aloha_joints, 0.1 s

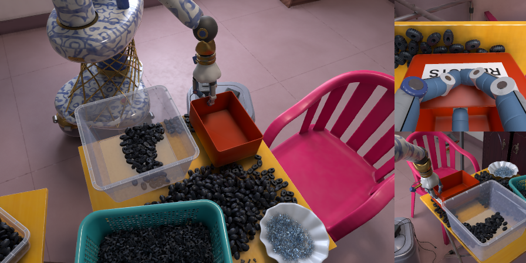R joints -54 56 18 71 -31 47 -7, 360 552 81, 19 12 -97, -1 99 12, 0, tips 0 -6 145, 6 2 146, -9 5 147. Torso joints 312. Camera 1085 567 827, -62 -4 -79, -11 99 4
[-0.944, 0.980, 0.317, 1.244, -0.539, 0.812, -0.121, 0.00, 0.000, -0.006, 0.145, 0.006, 0.002, 0.146, -0.009, 0.005, 0.147, 0.312]

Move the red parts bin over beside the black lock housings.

[-0.943, 0.957, 0.320, 1.246, -0.535, 0.829, -0.125, 0.25, 0.000, 0.018, 0.127, -0.026, -0.015, 0.116, 0.026, -0.015, 0.115, 0.312]
